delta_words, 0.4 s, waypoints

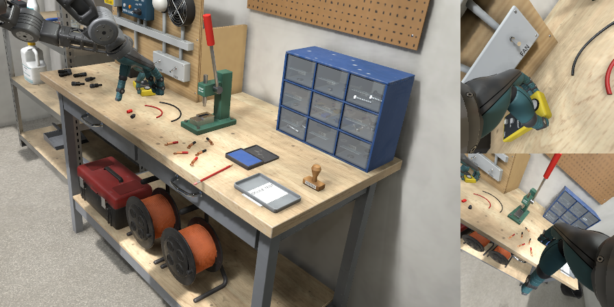R -227 437 1201, 0 100 0, 75 0 67, 96, tips 15 -12 123, 21 106 124, 4 106 125, -13 107 122. L -305 657 1848, -9 98 16, -89 0 -46, 60, tips 15 -9 124, 21 -84 125, 4 -85 126, -13 -86 122. Base. Camera 681, 3 45 89, 100 -7 0

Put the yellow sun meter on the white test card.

R right 0 L left 35 near 18 tipaway 0 close 16t501479498i500513499m500508499r500503500
